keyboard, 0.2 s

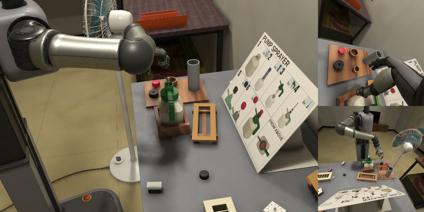R -56 615 1080, -2 100 -3, 73 3 68, 64, tips 13 1 104, 20 78 105, 5 78 105, -8 34 55. Base. Camera 796, -5 59 81, 100 8 0

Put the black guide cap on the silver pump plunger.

> a11 f31 w30 k2 q10 j1 x1
